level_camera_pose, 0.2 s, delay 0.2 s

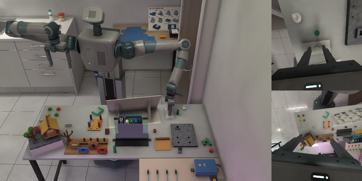R -517 907 1391, 0 100 0, 97 0 -26, 128. L 252 1468 1512, 0 100 0, 1 0 -100, 50. Base. Camera 1491, -1 63 77, 100 2 0
R371727598500600500597500474128 L563867628500600500501500400050 B500500500

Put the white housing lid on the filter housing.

L563868628500600500501500400010
